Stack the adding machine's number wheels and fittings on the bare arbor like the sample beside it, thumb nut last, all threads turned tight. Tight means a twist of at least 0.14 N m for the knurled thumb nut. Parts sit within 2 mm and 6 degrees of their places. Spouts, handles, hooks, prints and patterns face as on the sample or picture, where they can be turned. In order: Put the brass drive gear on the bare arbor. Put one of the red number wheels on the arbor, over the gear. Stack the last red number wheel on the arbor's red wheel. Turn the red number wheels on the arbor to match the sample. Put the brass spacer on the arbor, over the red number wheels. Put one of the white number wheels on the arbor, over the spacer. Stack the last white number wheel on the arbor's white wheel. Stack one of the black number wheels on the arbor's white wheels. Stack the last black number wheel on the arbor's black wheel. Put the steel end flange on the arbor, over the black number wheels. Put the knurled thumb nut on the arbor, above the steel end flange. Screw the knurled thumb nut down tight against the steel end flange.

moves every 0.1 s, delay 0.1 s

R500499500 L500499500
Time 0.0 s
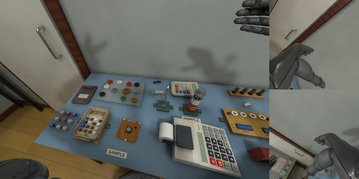C545 R561513310402503518518501598096t515488623i521606624m504606625r487607622l472604602e618581242 L456483324561508579579489440096t515512623i521394624m504394625r487393622l472396602e379507251

R500496499e501495497 L500496498e500496496
R499488497e503485492 L499489497e500487489
R499479496501500500500e503475488 L499480496501500500500e500477484
R500473497e502470489 L499474496e502470483
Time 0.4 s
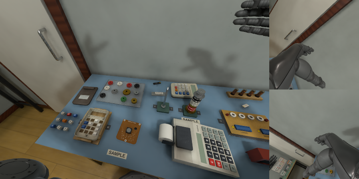C544 R562512312402503518518500598096t515488623i521606624m504606625r487607622l472604602e620580242 L456483325561508579579490439096t515512623i521394624m504394625r487393622l472396602e380506250

R500472499e501468492 L500471498e503468485
R500475500e500471493 L500475500e503470489
R501480501e499475493 L500480502e501473492
R501482502e499477493 L501481503e501473492
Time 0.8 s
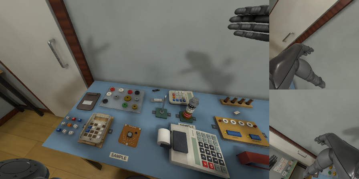C541 R564513317402503518518500598096t515488623i521606624m504606625r487607622l472604602e622579244 L459483331562508578579490439096t515512623i521394624m504394625r487393622l472396602e383506251

R501484503e499478492 L501483503e502473493
R501489503e499482491 L502488502e501476495
R501496502499500500500 L501496502499500500500e501486497
L501500502
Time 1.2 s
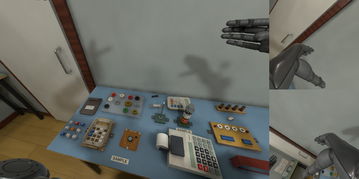C540 R566516321402503518518500598096t515488623i521606624m504606625r487607622l472604602e623579244 L461486335562508578579489439096t515512623i521394624m504394625r487393622l472396602e385504252

hold
hold
R500499500
hold
Li499500500m500510500r500504501
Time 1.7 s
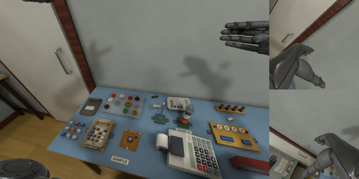C540 R566516321402503518518501598096t515488623i521606624m504606625r487607622l472604602e623579244 L461486335562508578579489439096t515512623i521394624m504394625r487393622l472396602e385503251

Li497500500m500534493r500524499l501512505
Li495500500m501554471r501557481l505543504
Li495500500m502547457r502558455l507562480
Lm501524463r503535451l505548456
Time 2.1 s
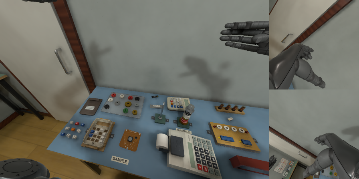C540 R566516321402503518518501598096t515488623i521606624m504606625r487607622l472604602e623579244 L461486335562508578579489439078t515512623i517395624m505443606r488440611l475428608e385503251

Lr501510470l502519459
Lm501502493r501501490l500501478
Lm501501495l500498494
Lr500499496l501499496
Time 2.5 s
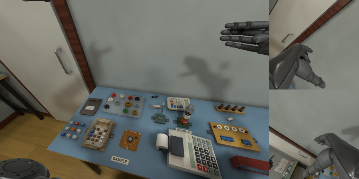C540 R566516321402503518518501598096t515488623i521606624m504606625r487607622l472604602e623579244 L461486335562508578579489439072t515512623i515395624m506457577r490461570l478462562e385503251

Lm500500498
L501500501
L503503502498502498500r500500499
L508508503495506495500
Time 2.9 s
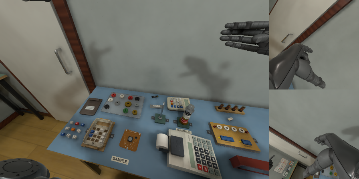C540 R566516321402503518518501598096t515488623i521606624m504606625r487607622l472604602e623579244 L461486335562508578579489439072t515512623i515395624m506457574r490460567l479461559e385503252

L513514504493509491500e495507508
L517518504490512487500e494508510
L522522502486515482500e492511514
L527523500483518478500e491514518
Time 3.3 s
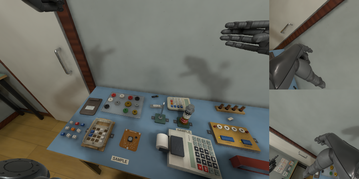C540 R566516321402503518518501598096t515488623i521606624m504606625r487607622l472604602e623579244 L467493336574507567566470431072t515512623i515395624m506457574r490460567l479461559e382507256

L530523497481520474500e490518521
L532519494478521470500e489521523
L532514490474522465500e489524525
L529507488471522460500e489528526
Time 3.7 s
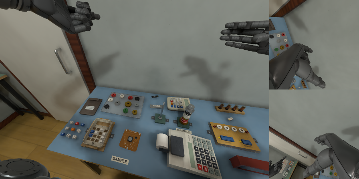C540 R566516321402503518518501598096t515488623i521606624m504606625r487607622l472604602e623579244 L483502332590486540517425437072t515512623i515395624m506457574r490460567l479461559e378515266

L523498487469521456500e489533527
L516490490465520452500e490536527
L506484497461518449500e492540527
L494480507459515447500e493543525
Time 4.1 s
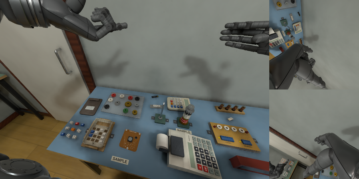C540 R566516321402503518518501598096t515488623i521606624m504606625r487607622l472604602e623579244 L489498328580450533455414477072t515512623i515395624m506457574r490460567l479461559e374529276

L482482519456513446500e495545522
L471488532453510445500
L461501545450507445500
L455518554448504446500
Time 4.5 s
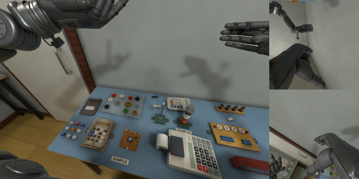C540 R566516321402503518518501598096t515488623i521606624m504606625r487607622l472604602e623579244 L479492339538434565408476530072t515512623i515395624m506457574r490460567l479461559e373548285

L454538559446501447500
L458558557446499451500
R501499499 L464577550445497454500
L472592539445495459500e509548499
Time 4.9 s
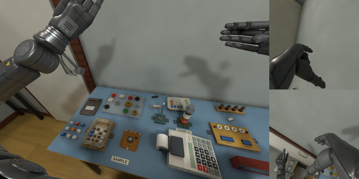C540 R566516321402503518518501598096t515488623i521606624m504606625r487607622l472604602e623579244 L459513365507489599425565513072t515512623i515395624m506457574r490460567l479461559e376569287

L480603525445494463500e511546496
L488607511446494467500e512543493
L494601498450493473500e511536491
L495593489453493479500e510531490
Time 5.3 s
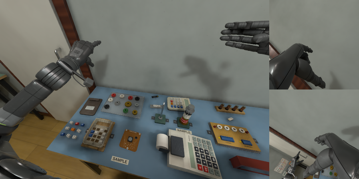C540 R566516321402503518518501598096t515488623i521606624m504606625r487607622l472604602e623579244 L452565373514566573472574439072t515512623i515395624m506457574r490460567l479461559e380588284

L494582483458493484500e509526489
L492572480462494487500e508523488
L490560480467496490500e507518488
L489549480472497493500e505514489
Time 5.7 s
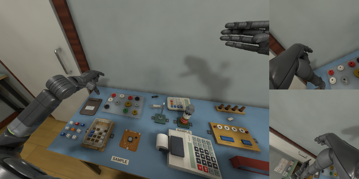C540 R566516321402503518518501598096t515488623i521606624m504606625r487607622l472604602e623579244 L449598364527592529489532406072t515512623i515395624m506457574r490460567l479461559e384599278

L490539481477498495500e504511490
L492530484481499495500e504509492
L494522487485499496500e502506493
L496514490491499498500e501503495
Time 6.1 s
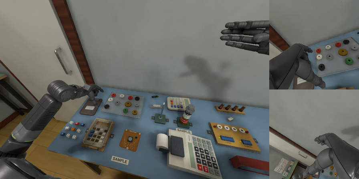C540 R566516321402503518518501598096t515488623i521606624m504606625r487607622l472604602e623579244 L446612357533594504493506400072t515512623i515395624m506457574r490460567l479461559e385604274

L498507494495500499500e501502498
hold
hold
hold
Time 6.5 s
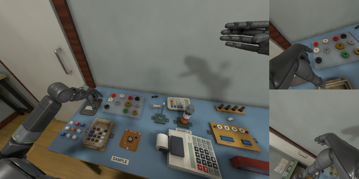C540 R566516321402503518518501598096t515488623i521606624m504606625r487607622l472604602e623579244 L445614355534594497493500400072t515512623i515395624m506457574r490460567l479461559e386604274

hold
hold
hold
L501498499
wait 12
Le489485499
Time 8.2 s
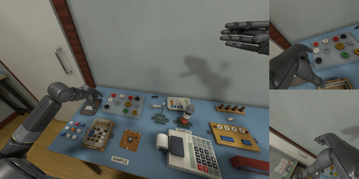C540 R566516321402503518518501598096t515488623i521606624m504606625r487607622l472604602e623579244 L445614354534594497493500400072t515512623i515395624m506457574r490460567l479461559e386604274

L500499500e479470498
Le477463499
Le479462500
Le482462501
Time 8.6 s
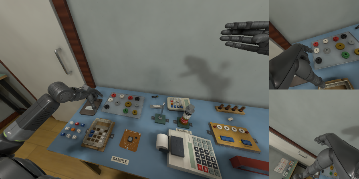C540 R566516321402503518518501598096t515488623i521606624m504606625r487607622l472604602e623579244 L445614355534594497493500400072t515512623i515395624m506457574r490460567l479461559e377590273

Le486465501
Le489467502
Le491469502
Le494473503
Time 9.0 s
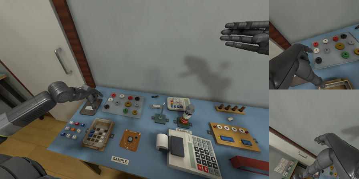C540 R566516321402503518518501598096t515488623i521606624m504606625r487607622l472604602e623579244 L445614355534594497493500400072t515512623i515395624m506457574r490460567l479461559e372576274

Le496477503
hold
hold
hold
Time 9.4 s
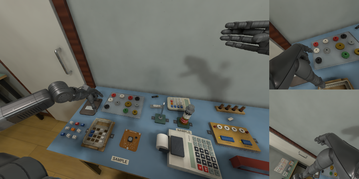C540 R566516321402503518518501598096t515488623i521606624m504606625r487607622l472604602e623579244 L445614355534594498493500400072t515512623i515395624m506457574r490460567l479461559e371570275

hold
L510499503500498500500t500498501i500508502
L521499509500495500500t500493502i500513502
L532501515500492500500t500488501i500516497
L538504518500490499500t500487501i500512493e525436556
